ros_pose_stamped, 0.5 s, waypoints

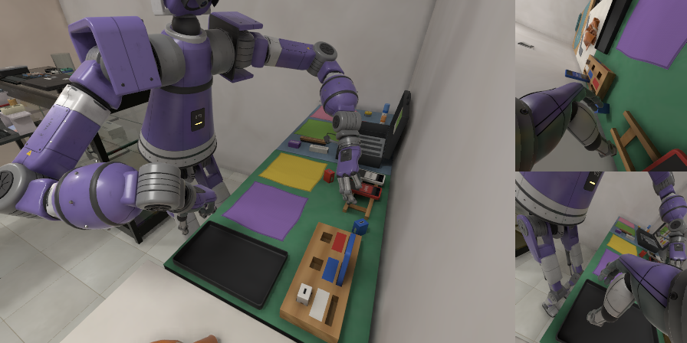R 260 -192 917, -17 -4 -99, -25 97 1, 64, tips 15 8 124, 24 86 126, 6 87 125, -10 41 66. L 496 226 877, 50 9 -86, -17 99 1, 76, tips 15 -1 125, 23 -92 125, 6 -93 126, -10 -41 66. Base. Camera 678 -409 1351, -57 61 -55, 74 67 -2
right_pose: {position: {x: 0.2600, y: -0.1921, z: 0.9170}, orientation: {x: 0.124, y: -0.989, z: 0.008, w: 0.085}}
right_gripper: {position: 0.0636}
right_thumb: {thumb_x: 0.0149, thumb_y: 0.0079, thumb_z: 0.1244}
right_index: {index_x: 0.0239, index_y: 0.0863, index_z: 0.1256}
right_middle: {middle_x: 0.0058, middle_y: 0.0867, middle_z: 0.1253}
right_ring: {ring_x: -0.0097, ring_y: 0.0405, ring_z: 0.0661}
left_pose: {position: {x: 0.4962, y: 0.2261, z: 0.8768}, orientation: {x: -0.080, y: 0.961, z: 0.027, w: 0.262}}
left_gripper: {position: 0.0760}
left_thumb: {thumb_x: 0.0150, thumb_y: -0.0012, thumb_z: 0.1246}
left_index: {index_x: 0.0234, index_y: -0.0919, index_z: 0.1253}
left_middle: {middle_x: 0.0058, middle_y: -0.0926, middle_z: 0.1256}
left_ring: {ring_x: -0.0103, ring_y: -0.0406, ring_z: 0.0657}
base: {forward: 0.0000, left: 0.0000, turn_left: 0.000}

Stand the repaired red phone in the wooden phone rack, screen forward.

right_pose: {position: {x: 0.2598, y: -0.1920, z: 0.9170}, orientation: {x: 0.124, y: -0.989, z: 0.008, w: 0.085}}
right_gripper: {position: 0.0640}
right_thumb: {thumb_x: 0.0150, thumb_y: 0.0075, thumb_z: 0.1244}
right_index: {index_x: 0.0239, index_y: 0.0864, index_z: 0.1256}
right_middle: {middle_x: 0.0058, middle_y: 0.0868, middle_z: 0.1253}
right_ring: {ring_x: -0.0097, ring_y: 0.0405, ring_z: 0.0660}
left_pose: {position: {x: 0.4944, y: 0.3389, z: 0.8557}, orientation: {x: -0.103, y: 0.995, z: 0.003, w: 0.014}}
left_gripper: {position: 0.0763}
left_thumb: {thumb_x: 0.0150, thumb_y: -0.0009, thumb_z: 0.1246}
left_index: {index_x: 0.0236, index_y: -0.0912, index_z: 0.1253}
left_middle: {middle_x: 0.0058, middle_y: -0.0928, middle_z: 0.1256}
left_ring: {ring_x: -0.0103, ring_y: -0.0406, ring_z: 0.0658}
